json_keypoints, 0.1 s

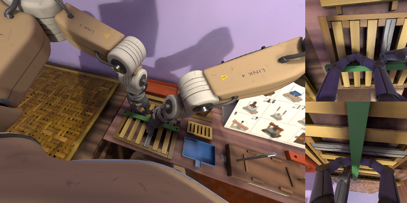R 293 90 34, 11 42 -90, -99 7 -9, 12, tips 0 -15 129, 0 14 129. L 320 145 38, 1 0 -100, -6 -100 0, 0, tips 0 4 144, 0 -5 145. Base. Head 16 55. Camera 96 20 498, 55 16 -82, 27 -96 0
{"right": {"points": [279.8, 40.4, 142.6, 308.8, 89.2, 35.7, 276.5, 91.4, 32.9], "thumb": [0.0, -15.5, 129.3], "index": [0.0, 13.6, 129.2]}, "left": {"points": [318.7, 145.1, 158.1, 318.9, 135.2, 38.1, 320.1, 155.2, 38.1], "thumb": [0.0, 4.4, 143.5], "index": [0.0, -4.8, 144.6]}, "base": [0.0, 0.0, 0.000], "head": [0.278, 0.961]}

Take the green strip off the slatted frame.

{"right": {"points": [279.8, 40.5, 146.4, 302.4, 89.5, 38.8, 282.5, 90.9, 37.1], "thumb": [0.0, 2.4, 117.4], "index": [0.0, -13.5, 109.3]}, "left": {"points": [318.7, 145.7, 148.4, 318.7, 136.2, 28.3, 319.8, 156.2, 28.4], "thumb": [0.0, -24.0, 124.8], "index": [0.0, 36.2, 112.6]}}
